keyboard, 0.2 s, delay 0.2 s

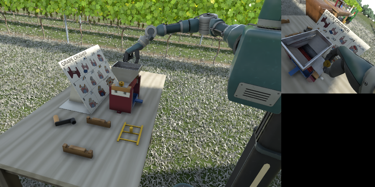R -27 342 961, 1 99 -16, -99 -1 -13, 20, tips 15 28 124, 24 63 125, 7 64 125, -10 43 55, -22 42 51. Base. Camera 1325, 4 48 88, 100 -8 0

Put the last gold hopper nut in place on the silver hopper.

> x15
